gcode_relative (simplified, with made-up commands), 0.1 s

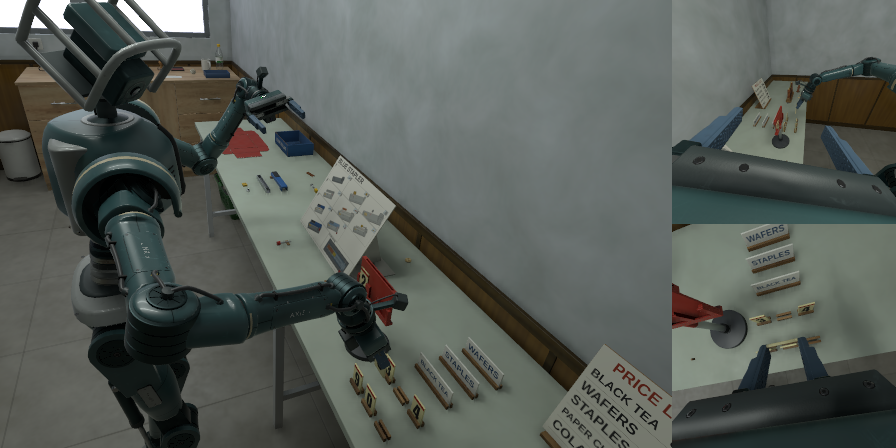R 465 -484 1004, 46 3 -89, 0 -100 -4, 40. L 443 97 1312, 19 -96 -18, -96 -15 -25, 110. Base. Camera 90 -999 1658, 38 78 -50, 91 -40 7

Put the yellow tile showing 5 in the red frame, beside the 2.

T1 G91 G1 X2.7 Y19.6 Z9.6 A0.7 B-0.5 C0.0 S37.5
